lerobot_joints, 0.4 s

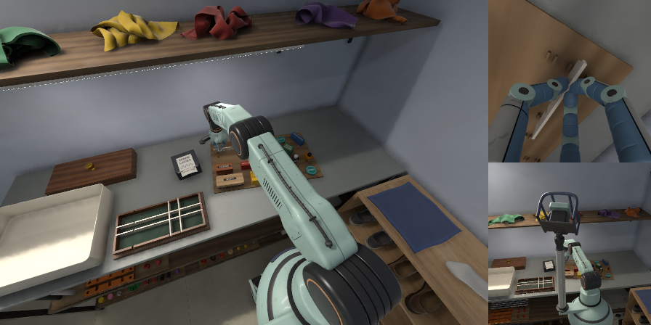R joints -9 73 41 -2 59 18, 696 108 42, 6 -1 -100, 99 -15 6, 0, tips 0 -9 146, 5 5 145, -5 5 145. Torso joints 321. Base. Head -19 53. Camera 39 186 765, 57 -19 -80, -32 -95 0
{"j1.pos": -9.0, "j2.pos": 72.5, "j3.pos": 41.3, "j4.pos": -1.7, "j5.pos": 59.1, "j6.pos": 18.4, "grip.pos": 0, "thumb_x.pos": 0.0, "thumb_y.pos": -9.4, "thumb_z.pos": 146.0, "index_x.pos": 5.1, "index_y.pos": 4.7, "index_z.pos": 145.0, "middle_x.pos": -5.3, "middle_y.pos": 4.6, "middle_z.pos": 145.5, "t1.pos": 321.2, "forward.pos": 0.0, "left.pos": 0.0, "turn_left.pos": 0.0, "pan.pos": -18.5, "tilt.pos": 52.8}

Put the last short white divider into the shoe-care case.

{"j1.pos": -9.2, "j2.pos": 65.2, "j3.pos": 44.8, "j4.pos": -1.7, "j5.pos": 62.8, "j6.pos": 18.3, "grip.pos": 13, "thumb_x.pos": 0.0, "thumb_y.pos": 10.9, "thumb_z.pos": 132.8, "index_x.pos": -17.4, "index_y.pos": -10.0, "index_z.pos": 126.2, "middle_x.pos": 17.7, "middle_y.pos": -10.4, "middle_z.pos": 126.5, "t1.pos": 321.3, "forward.pos": 0.0, "left.pos": 0.0, "turn_left.pos": 0.0, "pan.pos": -18.5, "tilt.pos": 52.8}
